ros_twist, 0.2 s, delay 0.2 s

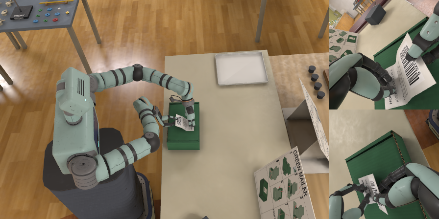R 479 116 129, 99 -4 -16, -16 -38 -91, 4, tips 13 31 105, 18 48 105, 4 47 105. L 552 102 96, 0 0 -100, -13 99 0, 8, tips 13 -29 104, 18 -49 105, 4 -50 105. Base. Camera 425 -829 1519, 0 59 -80, 98 -15 -11

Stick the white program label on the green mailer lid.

right_twist: {linear: {x: 0.000, y: 0.000, z: 0.000}, angular: {x: 0.00, y: 0.00, z: 0.00}}
right_gripper: {position: 0.003}
right_thumb: {thumb_x: 0.000, thumb_y: 0.000, thumb_z: 0.000}
right_index: {index_x: 0.000, index_y: 0.000, index_z: 0.000}
right_middle: {middle_x: 0.000, middle_y: 0.000, middle_z: 0.000}
left_twist: {linear: {x: -0.002, y: 0.001, z: -0.014}, angular: {x: 0.00, y: 0.00, z: 0.00}}
left_gripper: {position: 0.008}
left_thumb: {thumb_x: 0.000, thumb_y: 0.000, thumb_z: 0.000}
left_index: {index_x: 0.000, index_y: 0.000, index_z: 0.000}
left_middle: {middle_x: 0.000, middle_y: 0.000, middle_z: 0.000}
cmd_vel: {linear: {x: 0.000, y: 0.000}, angular: {z: 0.00}}
